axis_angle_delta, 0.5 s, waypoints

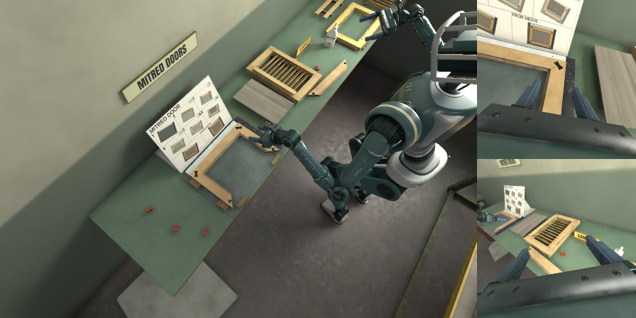R 495 -184 262, 53 76 -38, 83 -54 8, 110. L 428 513 70, 77 21 -60, 27 -96 0, 61. Base. Camera -43 976 1131, 35 -27 -90, -59 -80 1

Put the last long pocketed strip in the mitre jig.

right position: 0.0 0.0 0.0; rotation: 0.23 -0.04 0.97 0.2
left position: 0.0 -4.8 0.4; rotation: -0.01 0.22 -0.97 7.0; gripper: 6.5
base: 0.0 0.0 0.0
